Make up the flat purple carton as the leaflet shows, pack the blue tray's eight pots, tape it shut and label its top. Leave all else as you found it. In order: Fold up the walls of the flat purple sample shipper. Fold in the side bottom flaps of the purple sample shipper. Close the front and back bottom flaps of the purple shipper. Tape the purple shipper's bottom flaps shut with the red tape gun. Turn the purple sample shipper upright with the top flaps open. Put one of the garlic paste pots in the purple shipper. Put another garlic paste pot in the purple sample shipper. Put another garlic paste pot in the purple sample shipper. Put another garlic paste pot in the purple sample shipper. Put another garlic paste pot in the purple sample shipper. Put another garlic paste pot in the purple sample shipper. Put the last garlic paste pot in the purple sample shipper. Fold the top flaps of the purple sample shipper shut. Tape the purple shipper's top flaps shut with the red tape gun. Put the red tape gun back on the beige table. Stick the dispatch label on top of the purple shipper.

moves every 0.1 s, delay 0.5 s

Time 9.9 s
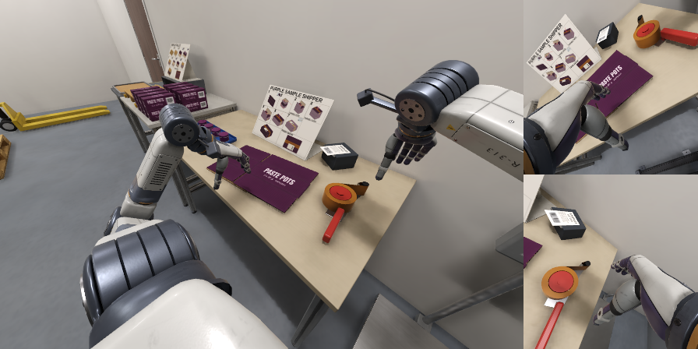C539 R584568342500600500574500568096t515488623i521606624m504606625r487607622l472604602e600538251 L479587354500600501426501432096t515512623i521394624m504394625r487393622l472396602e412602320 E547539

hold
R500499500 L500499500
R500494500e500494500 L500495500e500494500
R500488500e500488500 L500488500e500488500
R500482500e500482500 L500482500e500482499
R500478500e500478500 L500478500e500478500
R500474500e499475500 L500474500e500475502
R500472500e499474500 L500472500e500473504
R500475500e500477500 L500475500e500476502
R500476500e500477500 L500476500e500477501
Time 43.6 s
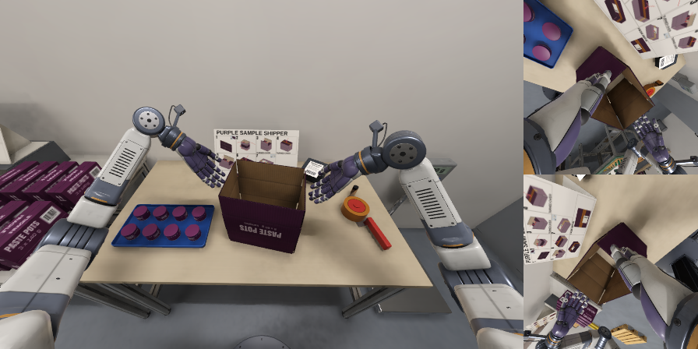C543 R533585344404514523517597514029t555604574i527643597m505653602r483644599l460623585e612604277 L475585355597514482510402480030t556397575i527357597m504347602r482354596l460377585e398594293 E500543

R484546502497503490500 L515547495502498511500m500503504
R493548499496504485500m499496505r500500499 L506548496503497516500
R501546497496503484500r500500499 L498546498503497516500m499501500
R505541498496503485500m498500500r500500499 L494541500503497515500m498500500
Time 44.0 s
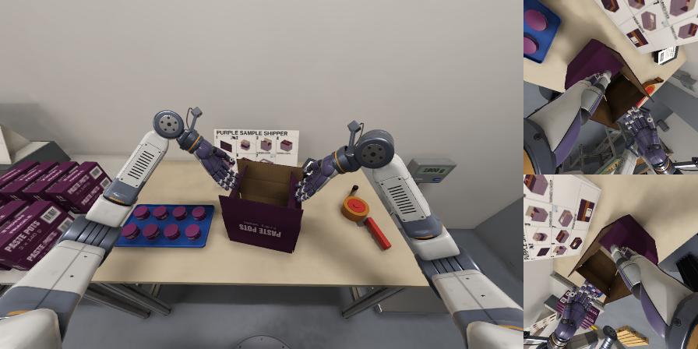C543 R519588347404515524519597514031t555604574i527643597m505656599r483643600l460623585e604606284 L488588353597515481511403479031t556397575i527357597m505345600r482355597l460377585e405597296 E500543

R507533499497503487500m498501499r500505494 L493534502502497513500m498499499
R506522500498502490500m498502498 L494524502501498510500m499497497
R503511500i500501500m498503497 Lm499496495
Ri500501499m499503496
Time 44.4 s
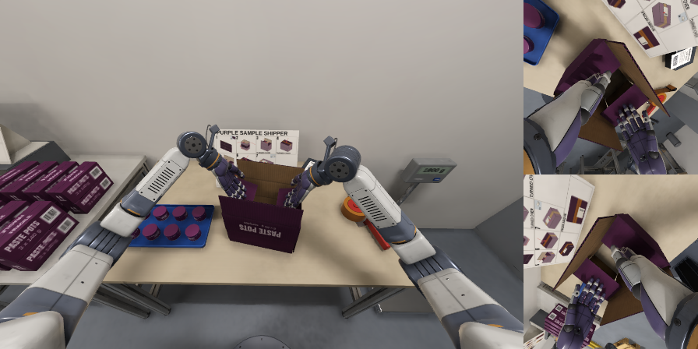C543 R512605348408528526531594510028t555604574i527643597m506651605r482641602l460623585e599610284 L495605351595528484524406477029t556397575i527357597m505349605r482355597l460377585e407601294 E500543

Ri500501498m499504495 Lm499495494r499498497
Rm499505494r499503496
Ri500501499m499506493 Lm499495494r500499499
R503501501i500500501m499507492 Lm500495494r500499498
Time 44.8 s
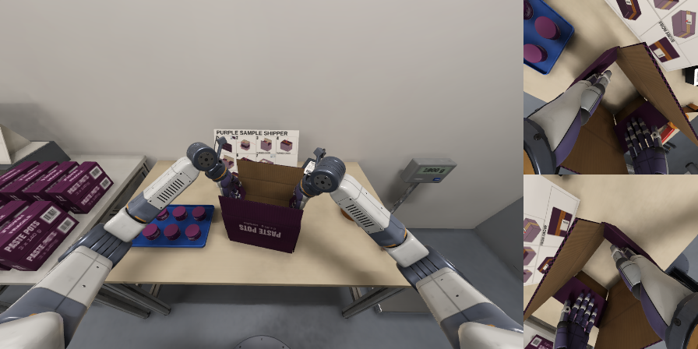C543 R514619347415545527548587506026t555604574i527642598m504648608r483641602l460623585e598611284 L494618352589545488541412475028t556397575i527357597m504351607r483357600l460377585e407602294 E500543

Ri500501500m499508491 Lm500495493r500499499
Rm499508490
Lm499495494
Ri500501498m500506492 Lr500501501
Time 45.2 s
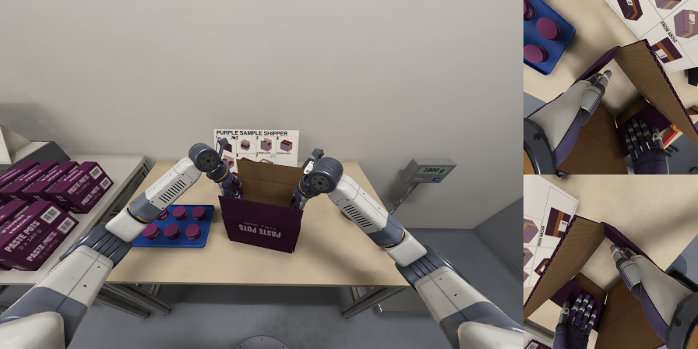C543 R513620347416546527549587505027t555604574i527643597m504649607r483642602l460623585e597611285 L494619352588546488542413475029t556397575i527357597m504349605r482356598l460377585e407602294 E500543

hold
hold
Ri500501498 Lm499497495
R503494500500500501500i500501498m500503495 L497494502500500499500
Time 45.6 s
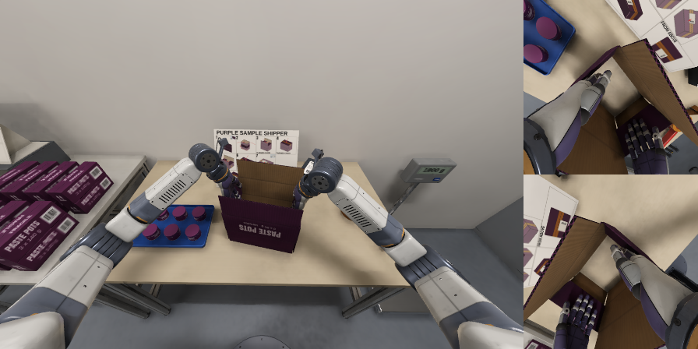C543 R513620347416546527549587505030t555604574i527644597m504653603r482642602l460623585e597611285 L494619351588546488542413475029t556397575i527357597m504348603r482354596l460377585e407602294 E500543

R503483500500500503500 L497481501499501495500m500497495
R503470500501499506500m500502496 L494464499499502491500
R503460498502498509500 L490453494499503488500m501497497
R506456496505494509500m501503496 L487455490506509490500
